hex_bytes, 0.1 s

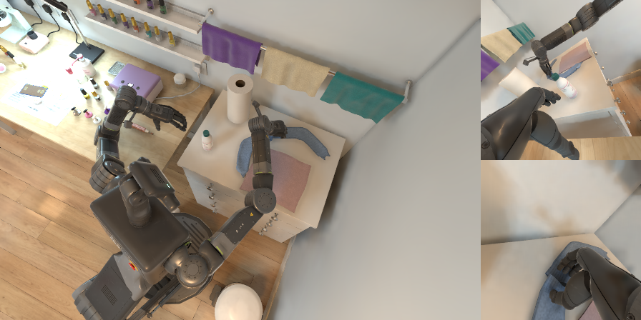R 208 1052 626, -3 98 19, 96 -2 29, 42, tips 15 19 124, 21 75 125, 4 76 125, -13 76 122, -28 77 109. L -255 966 577, 18 98 -1, -98 18 6, 96, tips 15 12 123, 21 -106 124, 4 -106 125, -13 -107 122, -28 -104 102. Base. Camera 1397, 4 91 41, 100 -5 0

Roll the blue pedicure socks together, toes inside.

7FB800819800800800914800800800800800800800800800800800800800800800800800800800800800000800800800800800800800800800800800800800800800800800800
